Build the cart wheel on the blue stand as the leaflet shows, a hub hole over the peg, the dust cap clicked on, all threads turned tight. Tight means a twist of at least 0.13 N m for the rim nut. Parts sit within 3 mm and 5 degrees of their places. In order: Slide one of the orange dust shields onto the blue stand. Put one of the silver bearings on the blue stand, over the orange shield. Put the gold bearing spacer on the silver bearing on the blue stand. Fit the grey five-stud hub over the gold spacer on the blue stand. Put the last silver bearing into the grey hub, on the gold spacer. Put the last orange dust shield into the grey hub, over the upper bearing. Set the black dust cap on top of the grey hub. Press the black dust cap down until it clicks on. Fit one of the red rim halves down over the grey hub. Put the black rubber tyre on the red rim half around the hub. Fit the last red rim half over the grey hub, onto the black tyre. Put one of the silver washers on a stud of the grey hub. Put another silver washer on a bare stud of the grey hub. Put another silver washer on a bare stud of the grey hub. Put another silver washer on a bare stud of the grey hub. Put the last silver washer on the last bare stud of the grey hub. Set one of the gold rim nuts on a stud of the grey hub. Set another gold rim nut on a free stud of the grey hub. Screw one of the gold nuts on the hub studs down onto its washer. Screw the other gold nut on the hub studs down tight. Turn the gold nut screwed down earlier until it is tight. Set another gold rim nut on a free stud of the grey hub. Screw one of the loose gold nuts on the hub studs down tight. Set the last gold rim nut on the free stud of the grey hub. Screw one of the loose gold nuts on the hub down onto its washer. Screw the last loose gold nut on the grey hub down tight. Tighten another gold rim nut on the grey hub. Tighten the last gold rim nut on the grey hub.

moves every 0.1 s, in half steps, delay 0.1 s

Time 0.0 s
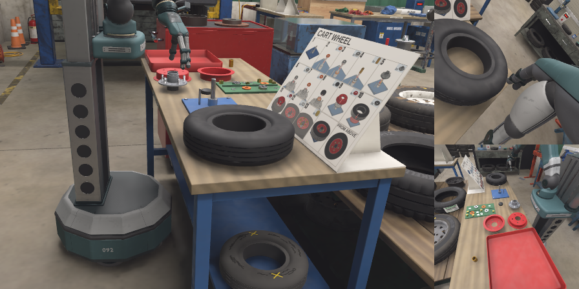C523 R471560550500600500545500410096t515488623i521606624m504606625e419467645

hold
R500494500
R500480500e500482500
R500464500e500464500
R500450500e500452500
R500450500e499454502
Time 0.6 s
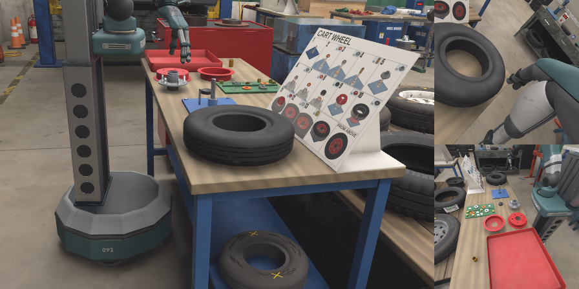C523 R471553550500600500545500410096t515488623i521606624m504606625e419461645

R500454500e500456500
R500468500e503460497
hold
hold
hold
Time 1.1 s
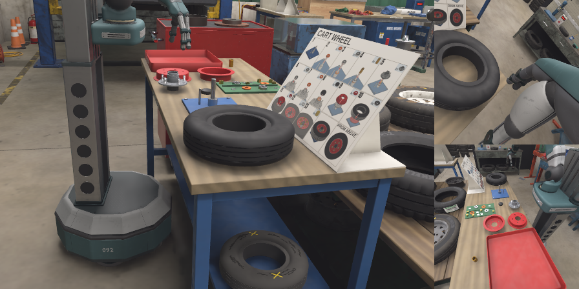C523 R471547550500600500545500410096t515488623i521606624m504606625e419454645

hold
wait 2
Ri499500500m500491500
Ri497500500m500470494
Ri495500500m501447474
Ri495500500m502448453
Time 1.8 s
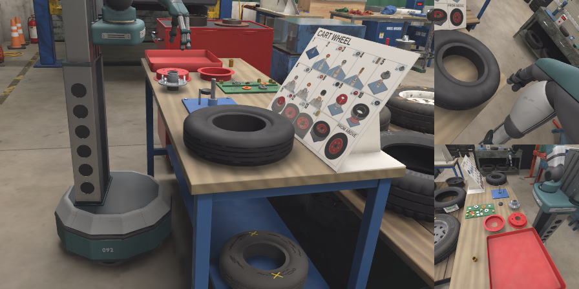C523 R471547550500600500545500410093t515488623i519606624m504586623e419454645

Rm502468456
Rm501489473
hold
hold
hold
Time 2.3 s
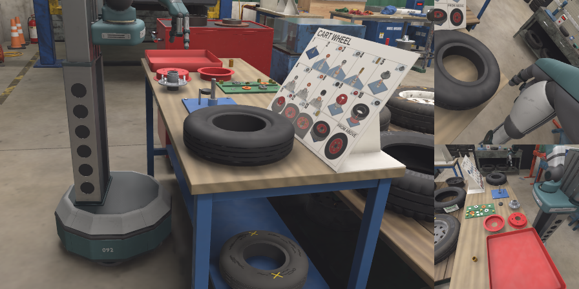C523 R471547550500600500545500410072t515488623i515605624m506543575e419454645

hold
R518502520500496500500t500511501i500484500
R538506542500490500500i500483498
R558510565500484500500t500513501i500485496
R571510578500480500500t500510496i500487483
R573512588500480500500t500512490i500492489
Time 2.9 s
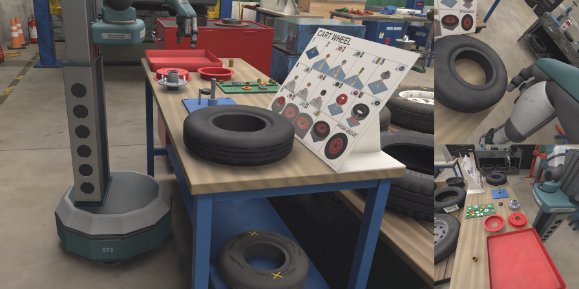C523 R479548560500600500552500414050t515500624i515587621m506543575e422452649

R572514595500480500500t501513483i500497492
R568514600500478500500t501510490i500500501
R563512603500478500500t500507502i502491495m500500498
R556514605500478500500t499500500i500498497m500501500
R553512605500478500500t499501498i500499500m500500499
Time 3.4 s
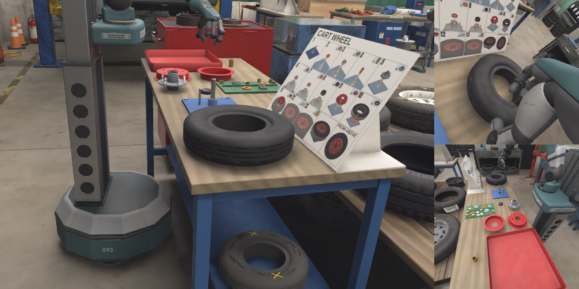C523 R495551581500600500566500425030t516516612i516578611m506543574e425450656

R548514609502478501500t500499494i500504500m500500501
R544514611503478500500t500499496i500502499
R539514614501478498500t500499497
R532514616501478498500
R525514618500478500500
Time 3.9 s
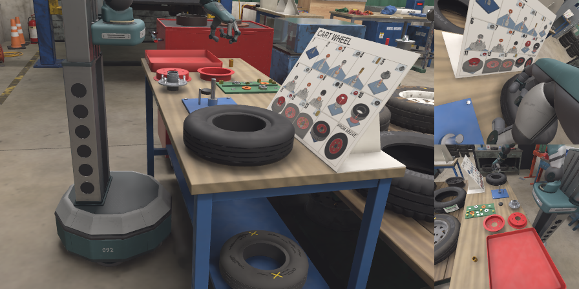C523 R507555611500600499580499440031t516516608i516578608m506543574e426447667

R519514619502476501500
R515514618502476501500
R508514620502476501500
R502514621501476498500
R495514620501476498500
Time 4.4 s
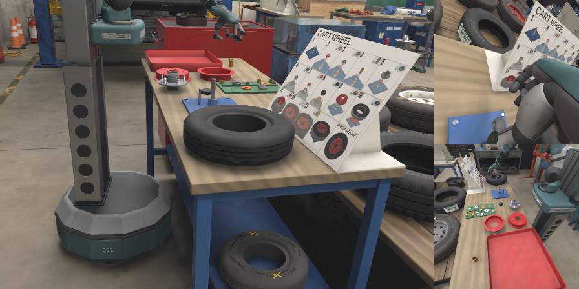C523 R510559640500600500591500459031t516516607i516579608m506543574e424444676

R488514619500476500500
R481516619502474501500
R475516613502476501500
R473514602502478501500
R477510582500482500500
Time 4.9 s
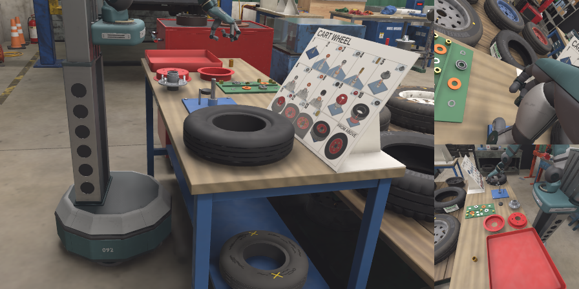C523 R505563668500600500598500479031t516516607i516579608m506543574e420442683

R483506559501486498500
R492504532
R497502513
hold
hold
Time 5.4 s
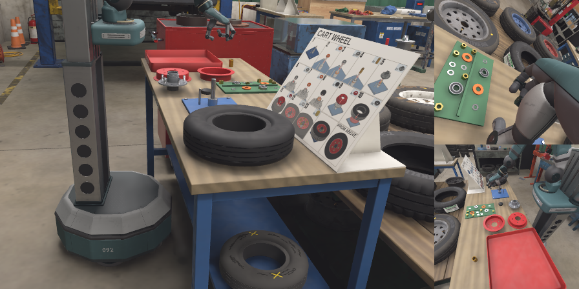C523 R502564678501600500599499487031t516516607i516579608m506543574e419442685

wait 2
Rt504502501i500503501m500500501
Rt527514504i500518506m500499515
Rt547535497i502543503m498529545
Rt550555483i506552495m497581544
Rt528565469i508544485m499603516
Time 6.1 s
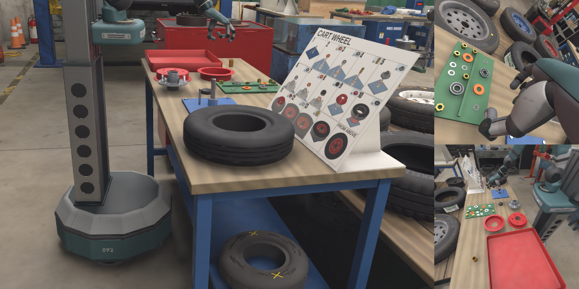C523 R502564678500600500599500487031t551535611i516608614m505552606e419442685

Rt500558466i508522487m501580488
Rt484538477i506509492
Rt484518490i504502498m500508493
Rt491501504i503493507m500477513
Rt492490513i502483514m500421512
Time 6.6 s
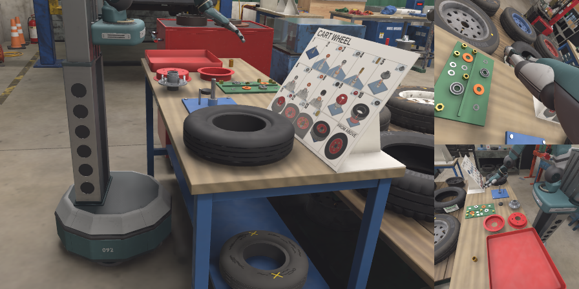C523 R502564678500600500599500487027t559602574i526641600m504647609e419442685

Rt486482518i502478517m501396473
Rt478480514i501477514m501420446
Rt480486508m501467448
hold
Rt497497501i500496502m500499493
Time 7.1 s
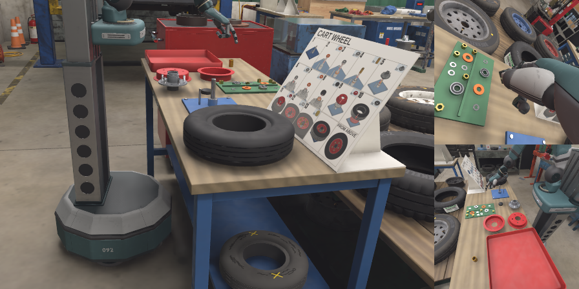C523 R502564678500600500599500487000t535581594i529612620m505539572e419442685

Rt500498500m500501494
R509508505500498503500
R527522514501496506500
R549540525501492508500
R569556533501490508500
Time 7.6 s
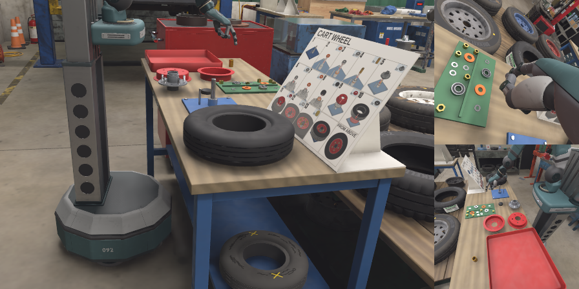C523 R506567680498600500599502489000t533578594i529610621m505540564e427445685

R578564540501488511500
R581568543501490511500
R583568544501490511500
R581568543500490510500
R580564542500490510500
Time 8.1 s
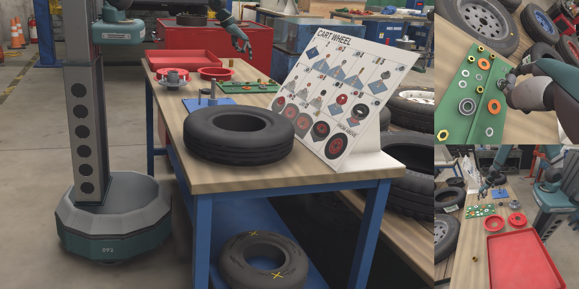C523 R523582689488599500599512498000t533578594i529610621m505540564e448456687

R575562541500492510500
R565552535501494508500
R547538525501496506500
R527522514
hold
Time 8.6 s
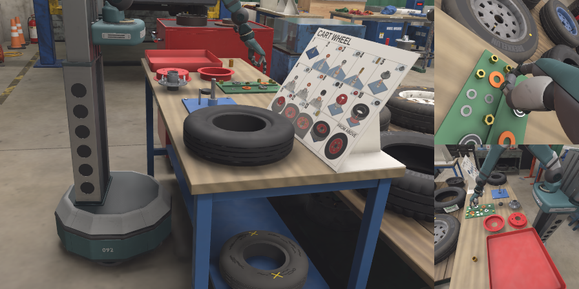C523 R541597698479598499598521504000t533578594i529610621m505540564e466474691

R503502503
hold
hold
R500520500
R498538499
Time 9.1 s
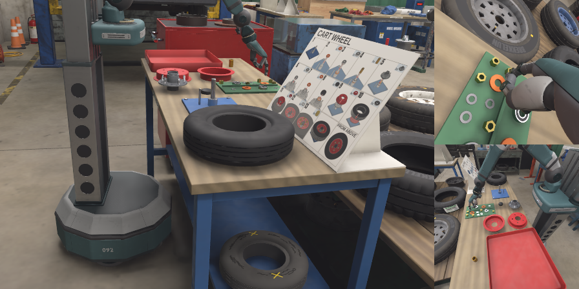C523 R542597698479598499598521504000t533578594i529610621m505540564e466474691

R500548500
R500540500
R490526502
R481512505500498500500
R474502507
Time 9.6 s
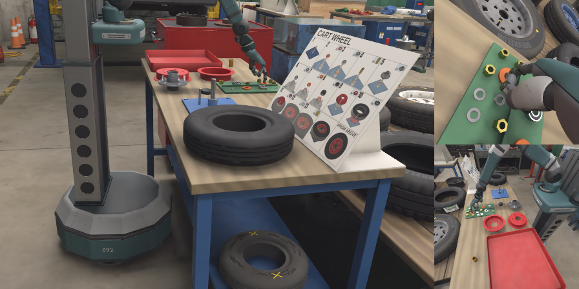C523 R540607699479598499598521505000t533578594i529610621m505540564e470479691

R475494508
R486476504
R499460502
R503454500
R500460500
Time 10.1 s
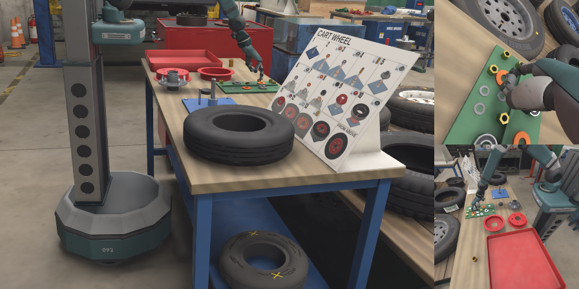C523 R537600699480598499598521505000t533578594i529610621m505540564e466474692

R500476500
hold
hold
hold
R503500497
R505498497
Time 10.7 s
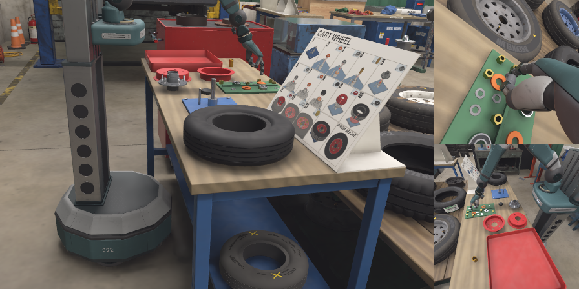C523 R537597699479598499598521505000t533578594i529610621m505540564e464472692

R505498497
hold
hold
hold
R500524500
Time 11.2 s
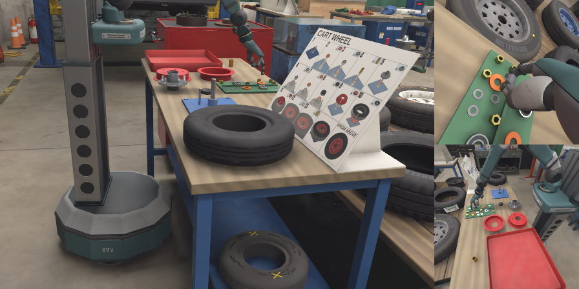C523 R538597699479598499598521505000t533578594i529610621m505540564e465472691

R500546500
R502552501
R503540503
R512524507
R524506512500498500500
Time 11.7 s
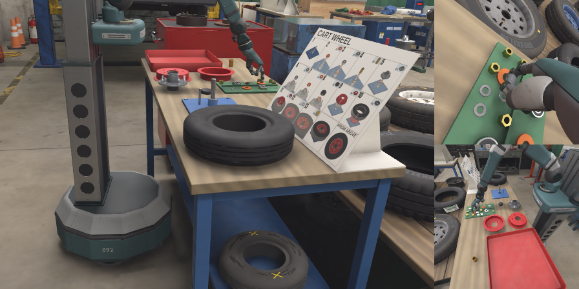C523 R539607699479598499598521505000t533578594i529610621m505540564e469478692

R518482510
R506462502
R498452499
R498456499
R500472500
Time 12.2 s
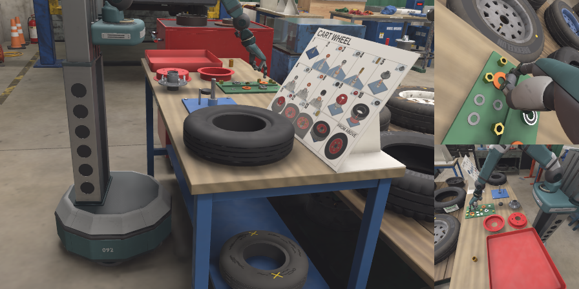C523 R541599701479598499598521506000t533578594i529610621m505540564e467475692

hold
R498500499500500500500
R500500500
hold
Rt499493508i498500501
Rt497471525i494499502m500501503
Rt491443531i491497502m501502507
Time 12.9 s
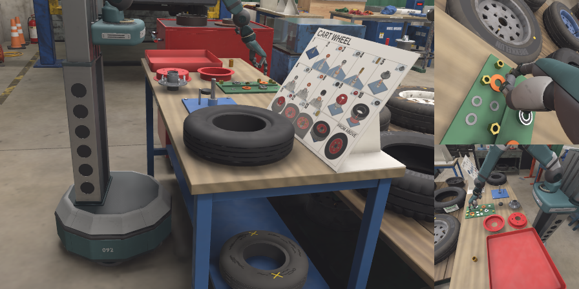C523 R541597701479598499598521506000t533571603i526610622m505541565e466474692

Rt485422522i490495502m501501507
Rt487440509i493496501m501501506
Rt489460497i495498500m500502505
Rt495482496i498499500m500502503
hold
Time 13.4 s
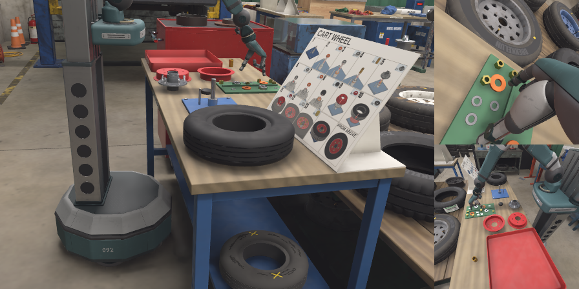C523 R541598701479598499598521506066t516492624i515602625m506543574e466474692

Rt499496499
R504500501500498497500t500509501i500493501
R519502505499494492500t500512501i500488501
R538506510497490485500t500513501
R557514516496486476500t500509497
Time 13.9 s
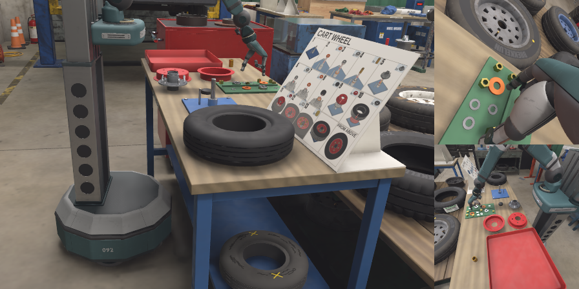C523 R545598702484599497598516509053t516500625i515591627m506544574e467476693

R563522515496486473500t500510491i500494491
R550528512496488479500t500513483i499491486
R531530510497492487500t500510487i500490486
R513520506498496493500t499506499i500494498m500500499
R504506501t500500497i501498494m499500500
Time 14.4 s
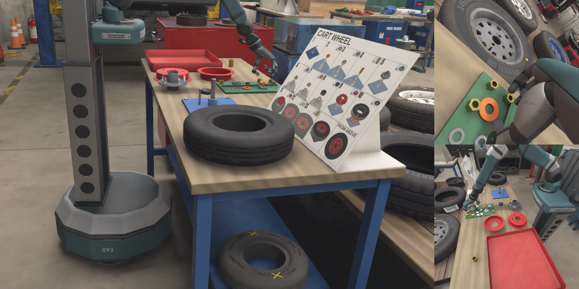C523 R556604704499600493598502518032t516515610i515579612m506544574e472483694

Rt500504498i501496499m500500499
Rt501511494i502490496m500500497
R500502500503502500500t500499499i500502499m500500501
R500514500504506501500t500501500i500498498m500500499
R497526500507510501500t500494499i499506497m500500502
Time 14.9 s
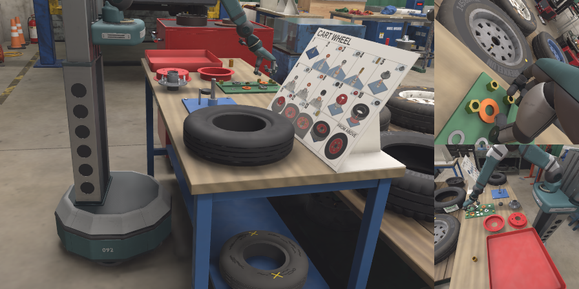C523 R557605704500600494599501516025t516519609i516575610m506544573e472485694

R497538500510514500500t500496499
R497542500510514500500
R498538499
R500528500
R500514500
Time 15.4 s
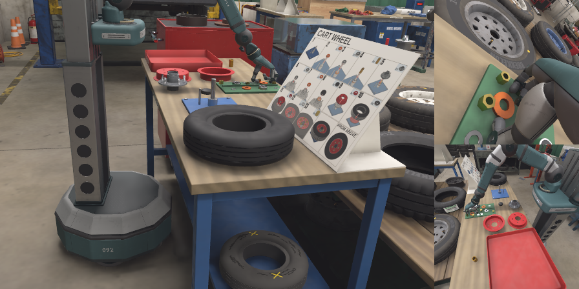C523 R556614704499600500600501508031t516515607i516578607m506544574e475491694

hold
hold
Rt501504499i501495500
hold
hold
Rt500505500i500496501
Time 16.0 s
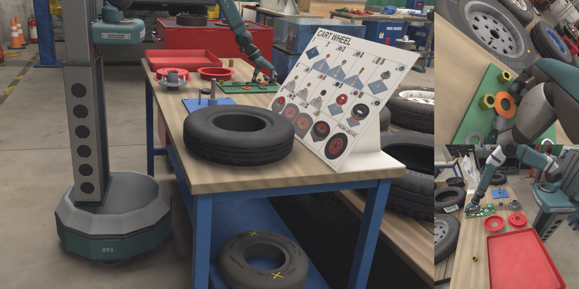C523 R556614704500600500600500508025t516519606i517574607m506544574e475491694

Ri500496501
Ri500496501
Rt500498500i500500501
Rt500499500i500499500m500500499
Rt500501499i500498499m500500497
hold
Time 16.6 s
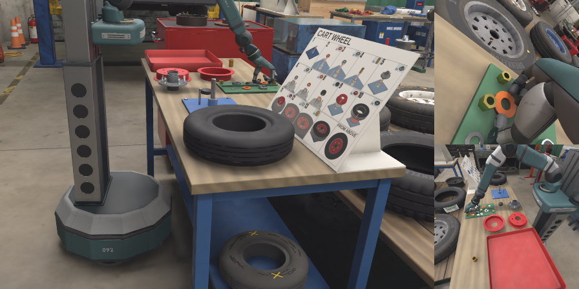C523 R556614704500600500600500508022t516520606i517571607m506544574e475491694

Rt500504499i500497500m500500497
Ri500497500m500500497
Rm500500497
R498500499m500500497
R498482499
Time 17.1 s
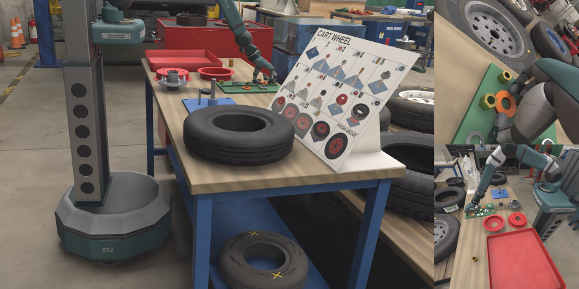C523 R556614704500600500600500508020t516522606i517571607m506544569e475491694

R498462499t501502500m500500497
R500444497
R493438489500502500500t501503499i501495499m500501498
R481444466500506500500t500503499m500501498
R466452441500510500500
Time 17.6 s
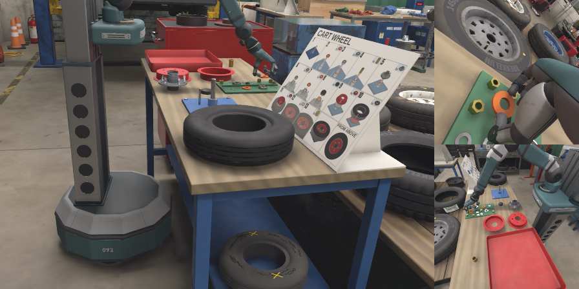C523 R555603703500600500600500507020t517522607i517571607m506544565e470481692

R454456421500514500500
R447458413500516503500
R444460408500518503500
R443464405500518500500
R445466403500520500500
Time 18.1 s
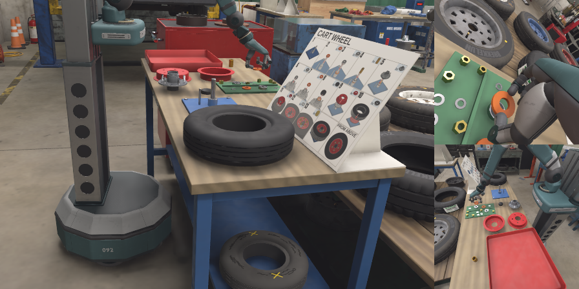C523 R542592683499600500600501493021t517522607i517570607m506545564e460467683

R443468402499520502500
R443470402499520502500
R442472401499522502500
R443472399500524500500
R443474399500524500500
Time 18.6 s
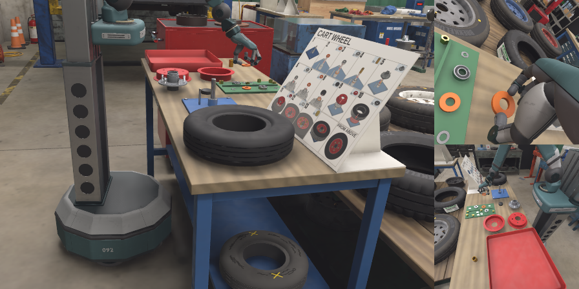C523 R528584659500600500597501475021t517522607i517570607m506545564e449458673

R442476401499524502500
R440478400499524502500
R438480398499524502500
R441484398499524502500
R440490397500526500500
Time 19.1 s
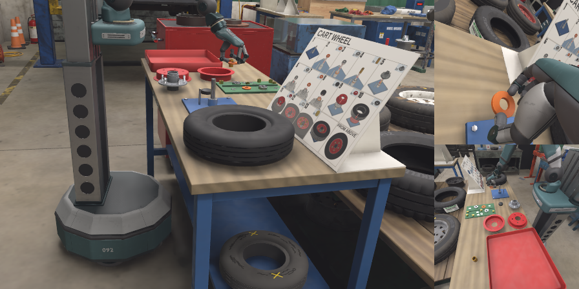C523 R513578634500600501589501455021t517522607i517570607m506545564e439454666

R440496400500526500500
R442506404500524500500
R449518414499520502500
R464528440497514500500
R479530465
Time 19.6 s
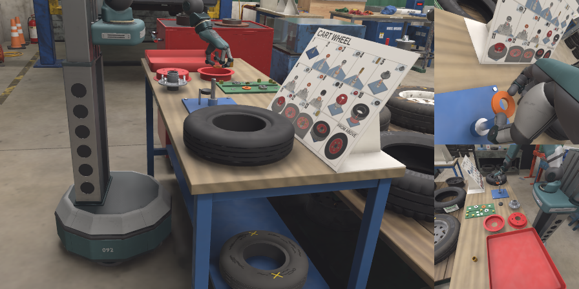C523 R500579613500600501579501439021t517522607i517570607m506545564e435454658

R491520485
R497508495500502500500
R498500499
hold
R500502500
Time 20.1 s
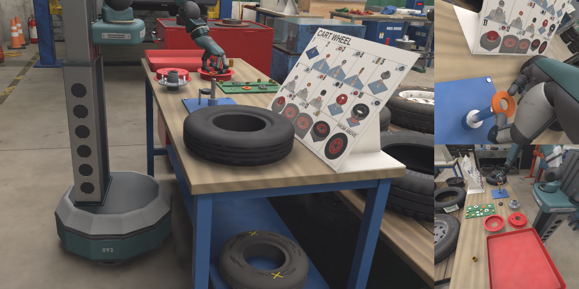C523 R498583609500600500577500436021t517522607i517570607m506545564e437456655

R499506502505502504500
R497512503509506505500
R499516502507506504500
R500520500
R500520500502500501500
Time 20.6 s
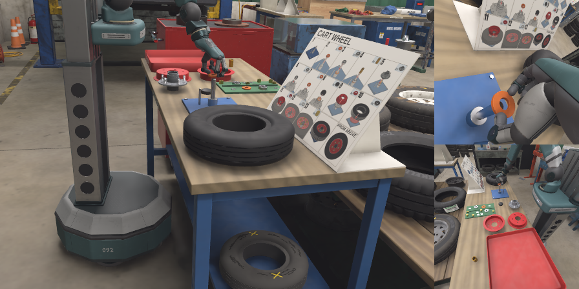C523 R497586609498600505575505434021t517522607i517570607m506545564e438458653

R499520502502500501500
R500518500
R500518500
hold
R499504502
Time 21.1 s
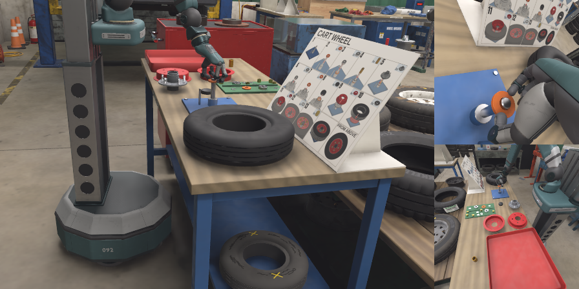C523 R497591609497600506574506434021t517522607i517570607m506545564e441461652

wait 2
Rt500502499i500497499
Rt500501500i500499500
Rt500499500i500501500
Rt500496500i500503500
Rt499494500i500506500m500500501
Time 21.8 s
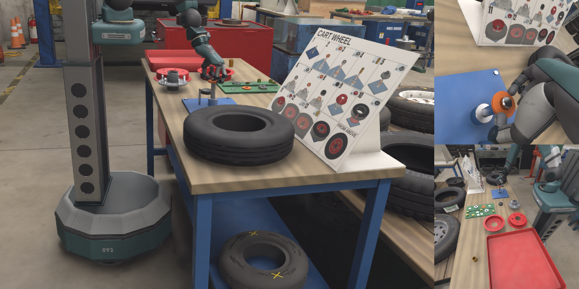C523 R497591610497600506575506434022t517521607i517572608m506545564e441461652

Rt499494501i499508500m500499505
Ri499505500m500500506
Rm500500506
R500496500m500500505
R500486500m500499504
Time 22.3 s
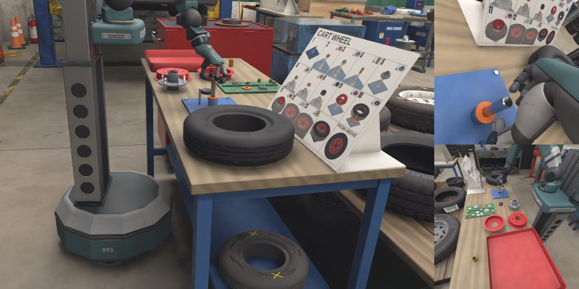C523 R497591610497600505575506434031t516515608i516579608m506544571e441460652

R500472500
R500456500
R500446500m500500501
R500452500
R500466500
